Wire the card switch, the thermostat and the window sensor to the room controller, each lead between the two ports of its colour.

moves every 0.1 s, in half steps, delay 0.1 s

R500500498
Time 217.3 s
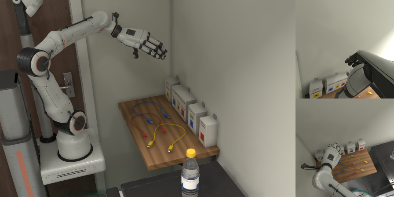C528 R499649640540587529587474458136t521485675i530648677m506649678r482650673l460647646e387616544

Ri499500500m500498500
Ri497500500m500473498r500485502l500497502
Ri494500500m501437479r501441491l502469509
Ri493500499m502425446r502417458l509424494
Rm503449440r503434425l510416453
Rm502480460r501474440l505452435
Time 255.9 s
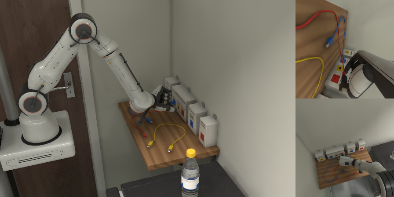C528 R527715617583550526471499596000t524551654i526579657m509564589r486561580l469559572e436589557

R504510500500498500500
R510524501
R514536504500498502500
R517540506500496502500
R516528504i501495497
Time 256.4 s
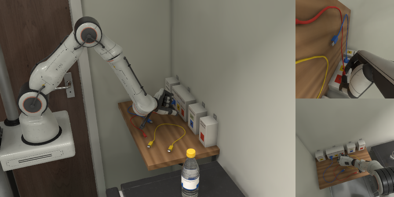C528 R530723618581551527469499595000t524551654i526579657m509564590r486561580l469559573e442595559

R512516501t501505498i501494497r500500499
R508504501t501506497i501493496
R504500502t501504498i501496498m500500499
R502496500
Rm500500501
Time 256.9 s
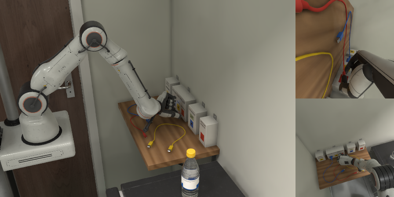C528 R533725619581551528468499595000t525551654i526579657m509564589r486561580l469559573e444597559

Rm500500501
hold
Rt500505498i500495497r499500500
R500498500t501507497i501493496
R502498500i501492496
R504498502m500500499r500500499
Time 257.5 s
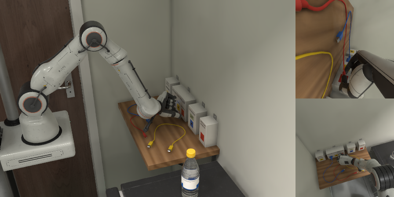C528 R533725619581551528468499595000t525551654i526579657m509564590r485561580l469559573e444597559

R504498502
R504498500
R504498500
Rt501508497l500500499
hold
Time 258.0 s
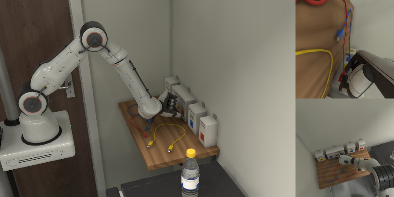C528 R534725619581551528468499595000t525551654i526579657m509564589r486561580l469559573e444598559

Rt501510496i502491495
Rt501512495i502489494
Rt502516493i503485492l501500501
R500498500t503523488i505479487
R502498500t503525486i505477485
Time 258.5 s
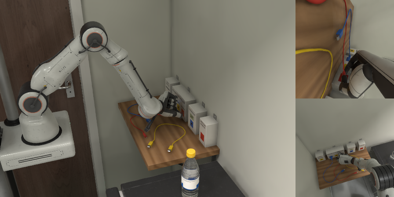C528 R535725619581551528468499595000t525551654i526578657m509564589r486561580l469559572e444598559

R504498502t503526486i505476485l501500500
R504498502
R506498503
R506498503
R504498502
